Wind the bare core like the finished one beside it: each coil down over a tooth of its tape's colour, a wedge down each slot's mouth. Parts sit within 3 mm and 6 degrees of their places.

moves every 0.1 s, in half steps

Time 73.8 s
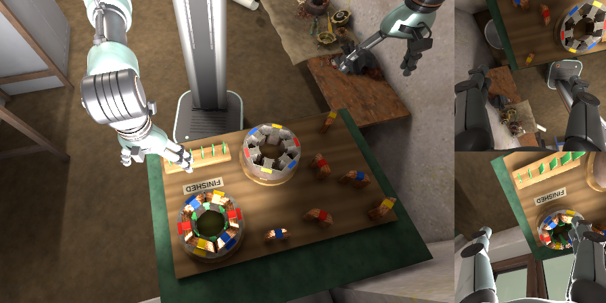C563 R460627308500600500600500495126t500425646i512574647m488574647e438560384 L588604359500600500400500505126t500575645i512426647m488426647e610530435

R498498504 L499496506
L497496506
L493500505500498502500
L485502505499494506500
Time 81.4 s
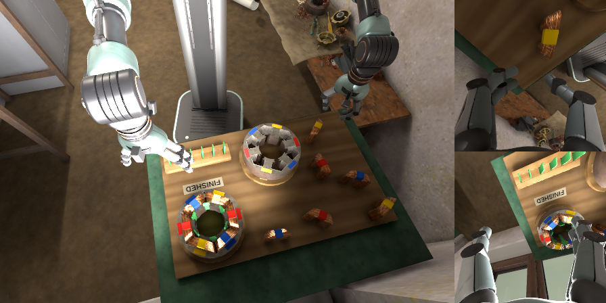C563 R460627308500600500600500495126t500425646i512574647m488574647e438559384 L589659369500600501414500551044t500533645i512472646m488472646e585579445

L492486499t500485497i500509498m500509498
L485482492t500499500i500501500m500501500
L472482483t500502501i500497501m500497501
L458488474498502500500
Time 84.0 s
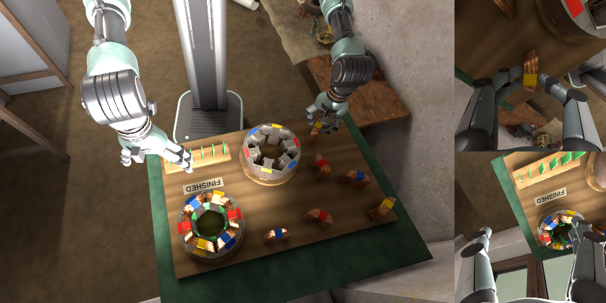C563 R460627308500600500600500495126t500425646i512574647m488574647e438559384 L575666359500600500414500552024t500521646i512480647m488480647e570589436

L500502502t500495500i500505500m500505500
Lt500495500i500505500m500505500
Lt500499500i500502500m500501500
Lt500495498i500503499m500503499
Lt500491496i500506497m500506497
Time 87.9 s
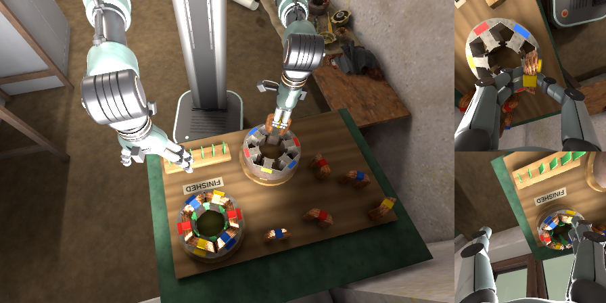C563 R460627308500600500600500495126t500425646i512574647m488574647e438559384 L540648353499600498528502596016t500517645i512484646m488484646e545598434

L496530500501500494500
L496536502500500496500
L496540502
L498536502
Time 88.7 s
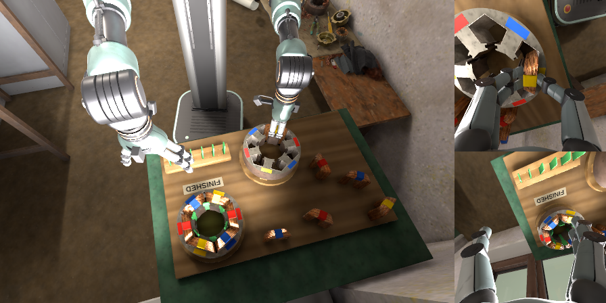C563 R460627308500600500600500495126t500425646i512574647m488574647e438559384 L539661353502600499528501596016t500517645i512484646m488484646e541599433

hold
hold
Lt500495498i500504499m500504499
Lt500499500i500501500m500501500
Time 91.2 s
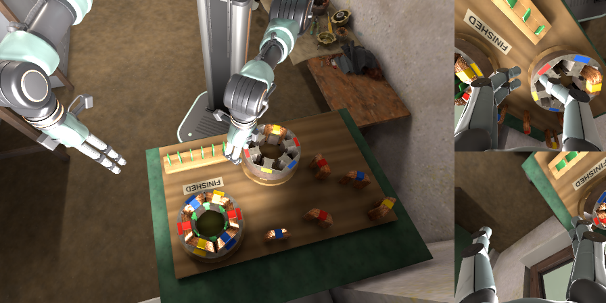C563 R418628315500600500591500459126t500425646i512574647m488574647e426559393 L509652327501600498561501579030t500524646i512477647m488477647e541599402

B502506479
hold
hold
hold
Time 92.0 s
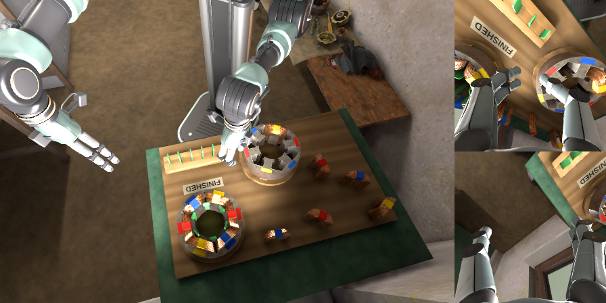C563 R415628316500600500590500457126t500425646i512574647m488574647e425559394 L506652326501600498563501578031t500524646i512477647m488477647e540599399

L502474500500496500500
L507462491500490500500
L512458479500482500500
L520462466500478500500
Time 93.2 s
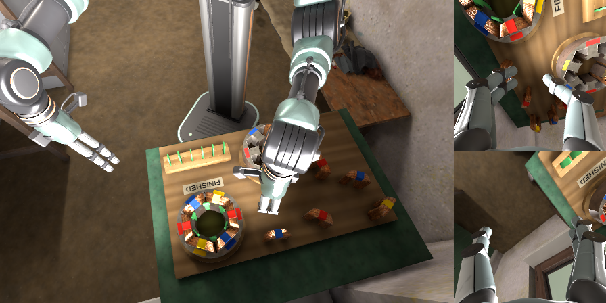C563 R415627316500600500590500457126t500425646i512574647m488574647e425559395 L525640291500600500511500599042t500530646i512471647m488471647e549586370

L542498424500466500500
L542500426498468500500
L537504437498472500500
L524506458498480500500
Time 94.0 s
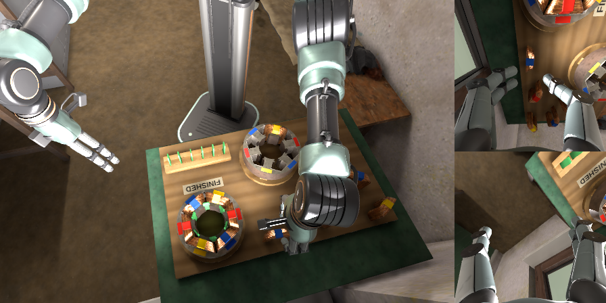C563 R415627316500600500590500457126t500425646i512574647m488574647e425559395 L535643274500600501485499599042t500530646i512471647m488471647e543572352

hold
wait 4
L499496506
hold
hold
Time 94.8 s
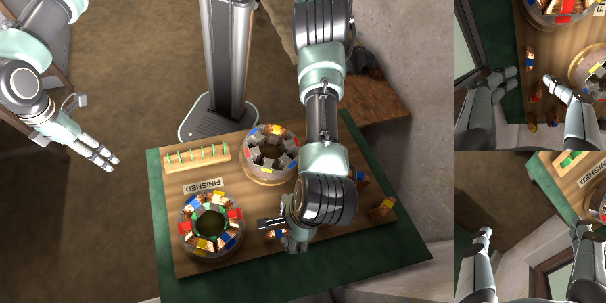C563 R415627316500600500590500457126t500425646i512574647m488574647e425559395 L535643274500600500485500599042t500530646i512471647m488471647e543572353

hold
R499502506 L500502504
R499514506e496510496 L500514504e494514497
R499532506e496528496 L498530504e496532498
R500546504e494536495 L498544504e494542495
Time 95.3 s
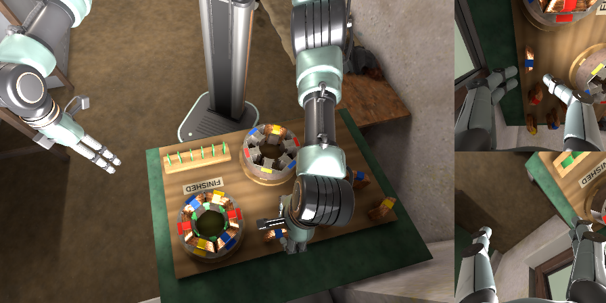C563 R415631316500600500590500457126t500425646i512574647m488574647e425563395 L535647275500600500485500599042t500530646i512471647m488471647e543576353

R500550502e494534495 L498550502e492540495
R500546504e494534495 L500546502e492538495
R497540506e496536498 L500540504e494538497
R499530506e498540498 L500530504e498540498
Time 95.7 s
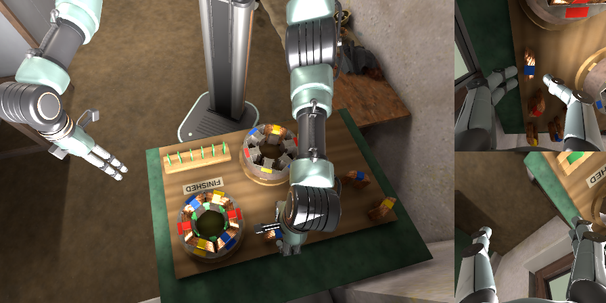C563 R415642316500600500590500457126t500425646i512574647m488574647e425571394 L535657274500600500485500599042t500530646i512471647m488471647e542585353

R499516506e500530498 L500514504e500532500
Re498508498 Le498510498
hold
hold
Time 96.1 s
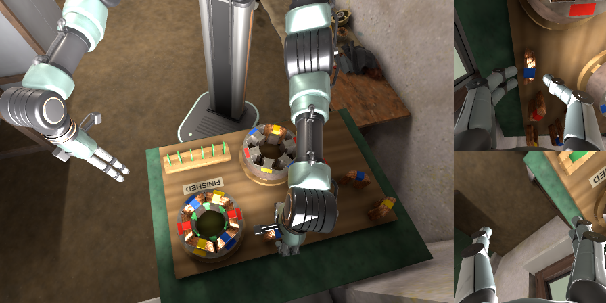C563 R415644316500600500590500457126t500425646i512574647m488574647e425576395 L535659274500600500485500599042t500530646i512471647m488471647e543589353

R499498506
Lt500497500i500503500m500503500
L500502502t500494500i500506500m500506500
L500510502498500498500
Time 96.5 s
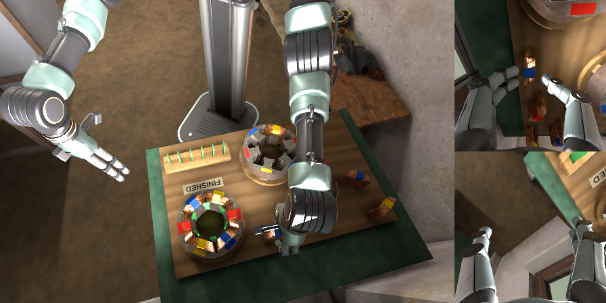C563 R415644316500600500590500457126t500425646i512574647m488574647e425576395 L535660274500600500485500599035t500526646i512475647m488474647e543589353

L500518502t500494500i500506500m500506500
L500524504t500494500i500506500m500506500
L500522502t500494500i500506500m500506500
L500516502t500494500i500506500m500506500
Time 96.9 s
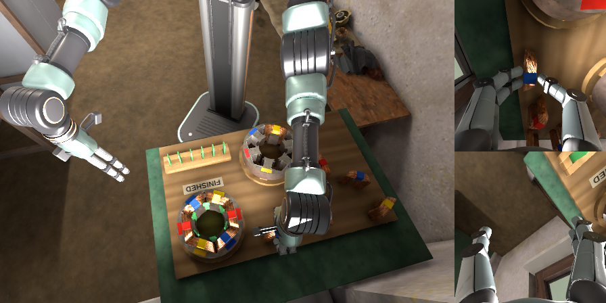C563 R415644316500600500590500457126t500425646i512574647m488574647e425576395 L535665274501600500485500599021t500519646i512481647m488481647e541588352

L500508502t500494500i500506500m500506500
L500502504t500499500i500506500m500506500
Lt500497499i500502499m500502499
Lt500493497i500504498m500505498
Lt500488495i500507497m500507497
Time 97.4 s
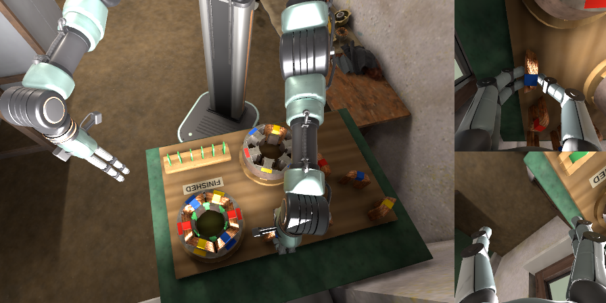C563 R415644316500600500590500457126t500425646i512574647m488574647e425576395 L535666274501600500485500599018t500518646i512484647m488484647e540587351

Lt500487495i500508497m500508497
hold
Li500509497m500508497
hold
L500492504
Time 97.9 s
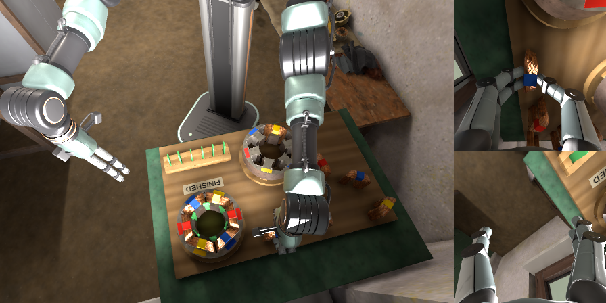C563 R415644316500600500590500457126t500425646i512574647m488574647e425576395 L535666274501600500485500599016t500517645i512484647m488484647e540587351

L500484504
L501460506500496500500
L501436510498490500500
L502422518498484500500
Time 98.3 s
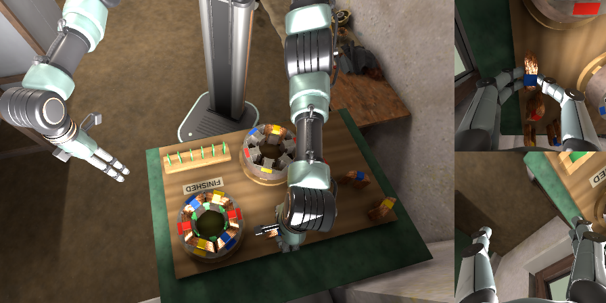C563 R415644315500600500590500457126t500425646i512574647m488574647e425576395 L535658275501600499481501598016t500517645i512484647m488484647e543590354

L503422528500482502500
L506432535500482500500
L508442543500482500500
L510452555500480500500
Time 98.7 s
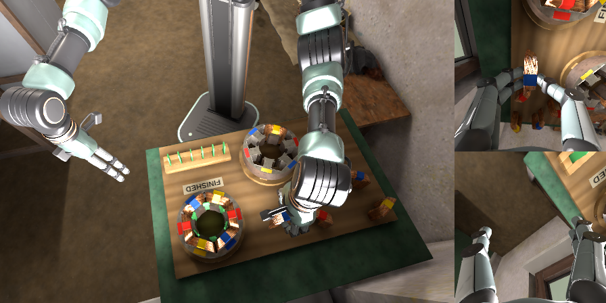C563 R415644316500600500590500457126t500425646i512574647m488574647e425576395 L537645282501600499468501595016t500517645i512484647m488484647e553594360

L515458568500478500500
L516470582500476500500
L517482588500476500500
L520490597500476500500
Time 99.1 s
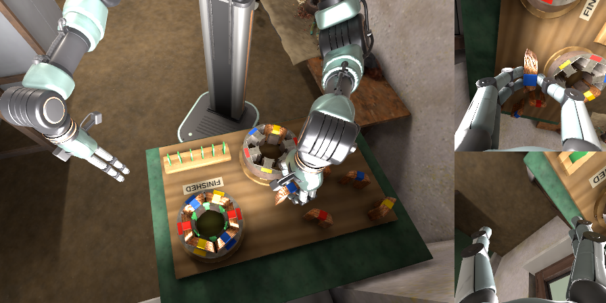C563 R415644316500600500590500457126t500425646i512574647m488574647e425576395 L540640299501600498452502588016t500517645i512484647m488484647e568595371

L522494603500472500500
L521498607500472500500
L521500605500472500500
L517506590500476502500
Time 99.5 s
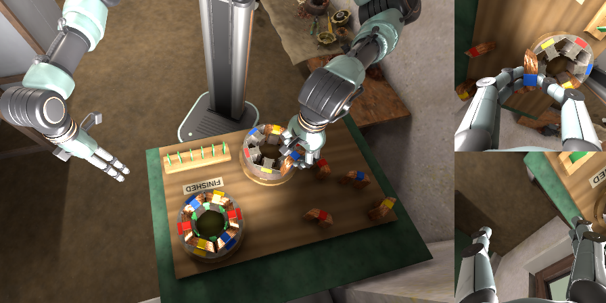C563 R415644316500600500590500457126t500425646i512574647m488574647e425576395 L545640321503600498436503576016t500517645i512484647m488484647e591584383

L511512566500482502500
L506518535
L501520512502496500500
L500516502
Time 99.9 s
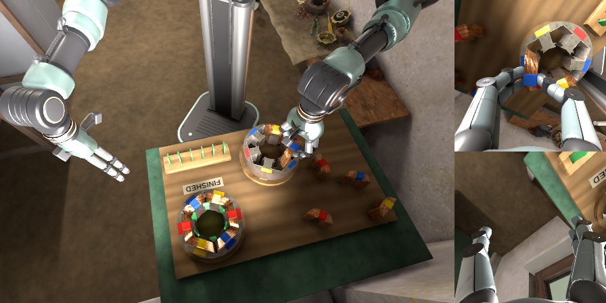C563 R415644316500600500590500457126t500425646i512574647m488574647e425576395 L546645327502600499431502572016t500517645i512484647m488484647e598576387

L500508502
hold
hold
hold
hold
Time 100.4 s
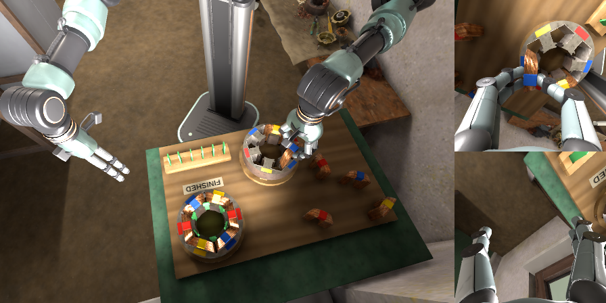C563 R415644316500600500590500457126t500425646i512574647m488574647e425576395 L546646327502600499431502572016t500517645i512484647m488484647e597578388

hold
hold
L500496502
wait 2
L498498502
L498500500
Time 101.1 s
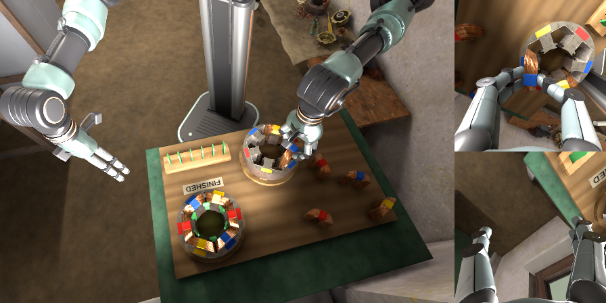C563 R415644316500600500590500457126t500425646i512574647m488574647e425576395 L546646327502600499431502572016t500517645i512484647m488484647e597579388

L500502502
L500504504
L500506504
L500510502
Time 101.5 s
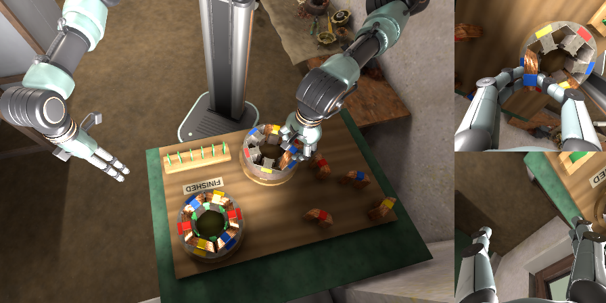C563 R415644316500600500590500457126t500425646i512574647m488574647e425576395 L546648327502600499431502572016t500517645i512484647m488484647e596581388

L500518502
L500528504
L500536504498500502500
L500540502
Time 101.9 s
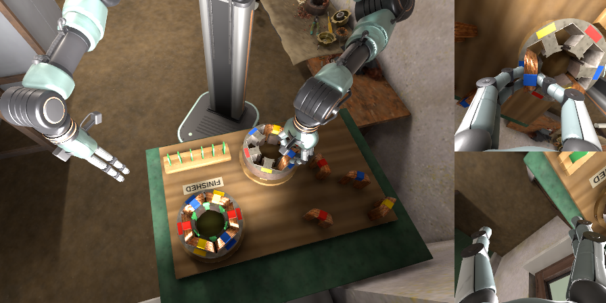C563 R415644316500600500590500457126t500425646i512574647m488574647e425576395 L546655327501600498431502572016t500517645i512484647m488484647e593587391

L500536504
L498526502
L500514502
L500506502
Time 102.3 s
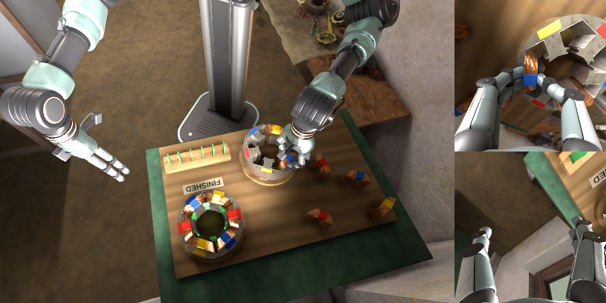C563 R415644316500600500590500457126t500425646i512574647m488574647e425576395 L546661327501600498431502572016t500517645i512484647m488484647e589592394

hold
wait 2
Lt500492497i500507497m500507497
L500494504t500497499i500502499m500502499
L500490504t500501500i500499500m500499500
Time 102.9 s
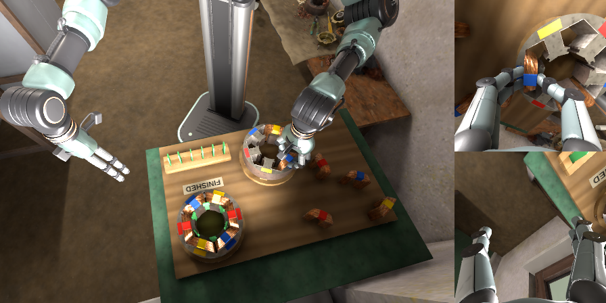C563 R415644316500600500590500457126t500425646i512574647m488574647e425576395 L546661327501600498431502572017t500517645i512484647m488483647e589592394

L500482502t500502500i500498500m500498500
L498466502t500503500i500497500m500497500
L498456504t500504500i500496500m500496500
L500458504t500505500i500494500m500495500
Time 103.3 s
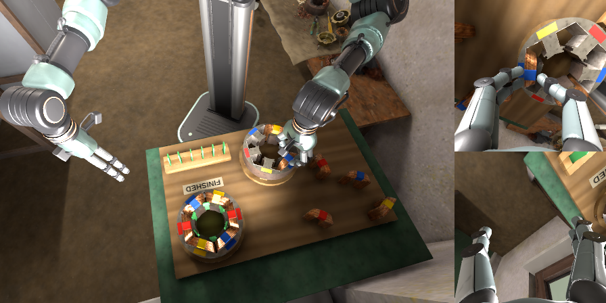C563 R415644316500600500590500457126t500425646i512574647m488574647e425576395 L546656327501600498431502572023t500521646i512481647m488480647e592588392

L500470502i500496500
L500484502
hold
hold
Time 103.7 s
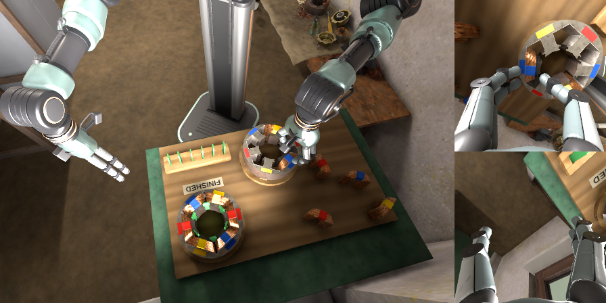C563 R415644316500600500590500457126t500425646i512574647m488574647e425576395 L546652327501600498431502572031t500524646i512477647m488477647e594584390

hold
B497503500
L500496502 B490513501
B480526502
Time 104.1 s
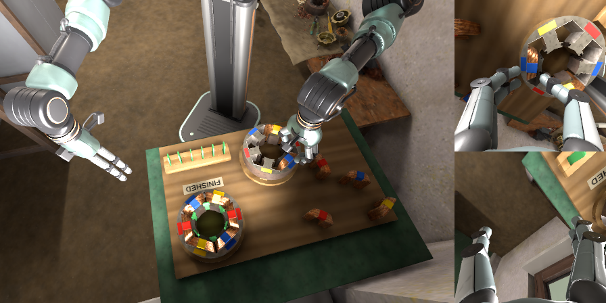C563 R418645316501600500590500457126t500425646i512574647m488574647e427576395 L549651328502600498431503572031t500524646i512477647m488477647e597584391

B472536503
B470538504
B475531504
B485519502
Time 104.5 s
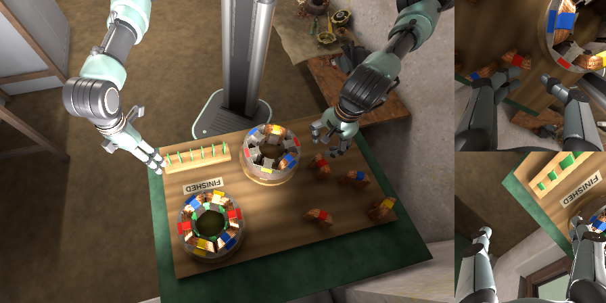C563 R442643320499600500591501458126t500425646i512574647m488574647e447576399 L572652333500600498430502571031t500524646i512477647m488477647e616584396

hold
hold
hold
hold
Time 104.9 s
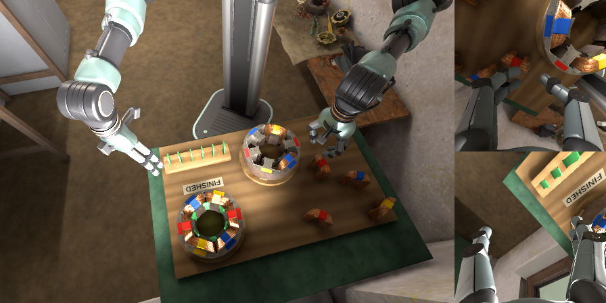C563 R437645320501600500590500457126t500425646i512574647m488574647e447576399 L568651332502600498430502571031t500524646i512477647m488477647e617585397

hold
hold
hold
hold
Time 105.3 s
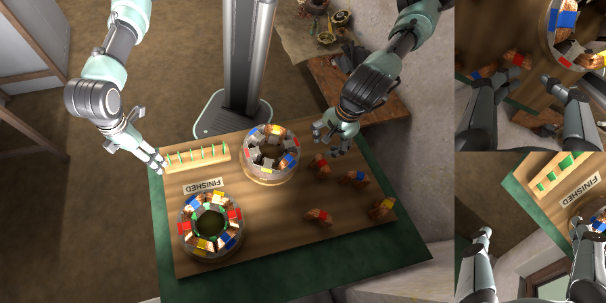C563 R440644320500600500591500458126t500425646i512574647m488574647e448576399 L571652333501600498430502571031t500524646i512477647m488477647e618584397

hold
hold
L511498495t500503500i500497500m500497500
L526498483t500506500i500494500m500494500
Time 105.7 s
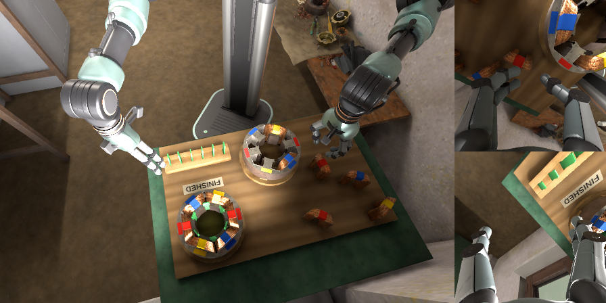C563 R439644320500600500591500458126t500425646i512574647m488574647e448576399 L571652331501600498430502571033t500526646i512475647m488475647e618584396

L546498463
L564498444
L573496433502500500500
L580496428
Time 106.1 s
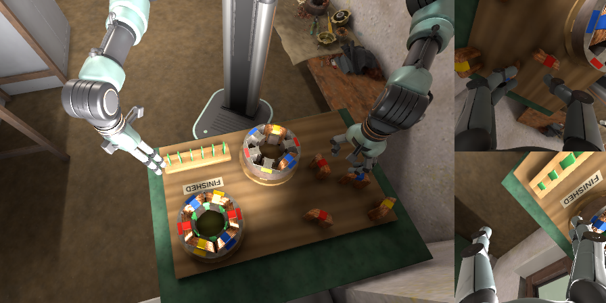C563 R439644320500600500591500458126t500425646i512574647m488574647e448576399 L585652318501600499430501571042t500530646i512471647m488471647e619579391

L584496428
L584498428
L582502428
L577506432500502500500
